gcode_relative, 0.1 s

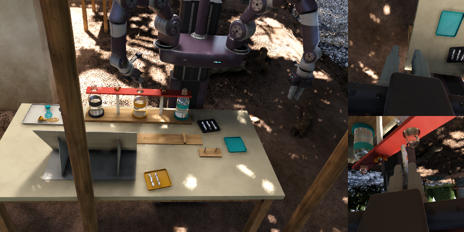R 126 -321 283, -51 41 -75, -60 -80 -3, 11. L 323 432 351, 0 0 -100, -2 -100 0, 24. Base. Camera 1399 -313 1071, -77 12 -62, 8 99 10

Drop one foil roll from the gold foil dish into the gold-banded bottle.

T1 G91 G1 X-6.4 Y-0.1 Z-0.4 A0.2 B1.0 C-0.9 S7.9
T2 G91 G1 X-0.3 Y-0.3 Z0.2
